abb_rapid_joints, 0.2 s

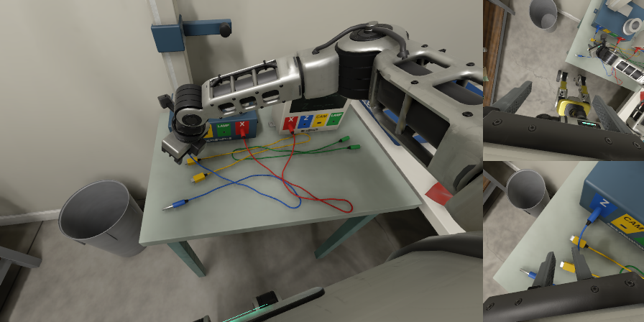R joints 84 17 -106 88 70 -55 39, 499 17 88, 29 24 -93, 64 -77 0, 30. L joints 166 20 -136 66 154 -115 30, 357 189 607, 0 0 -100, 0 -100 0, 110. Torso joints 431. Base. Head -18 52. Camera 112 -23 517, 59 -19 -79, -31 -95 0
T_ROB_R: MoveAbsJ [84.0,16.7,-105.5,87.8,70.1,-54.6,39.3], vmax, fine, tool0;
T_ROB_R: g_MoveTo 30.5;
T_ROB_L: MoveAbsJ [166.0,19.7,-136.2,65.8,153.6,-114.9,30.3], vmax, fine, tool0;
T_ROB_L: g_MoveTo 110.0;
Set_torso [431.1];
Set_base [0.0,0.0,0.0];
Set_head [-18.0,52.0];

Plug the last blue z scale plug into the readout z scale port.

T_ROB_R: MoveAbsJ [84.8,18.0,-106.7,90.0,73.2,-52.0,30.1], vmax, fine, tool0;
T_ROB_L: MoveAbsJ [166.0,19.7,-136.2,66.0,153.6,-114.7,30.4], vmax, fine, tool0;
Set_base [-0.1,0.0,0.0];
Set_head [-17.8,51.8];
